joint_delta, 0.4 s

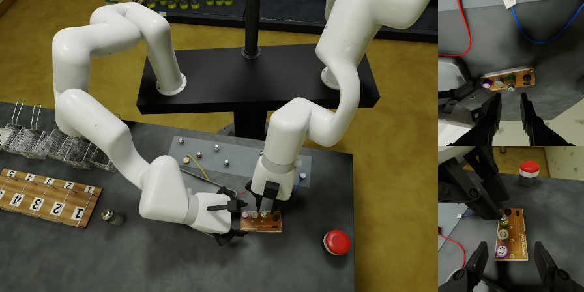R joints 140 -68 -117 106 -2 28 -90, 616 -58 46, 1 82 -57, 100 -1 0, 72. L joints 33 25 -3 116 -19 16 -147, 587 16 88, 40 -12 -91, 27 96 0, 31. Camera 786 -54 801, -47 -8 -88, -2 100 -8

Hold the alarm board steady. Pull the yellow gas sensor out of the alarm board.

R526485491489495482503500 L497532498482496485503500
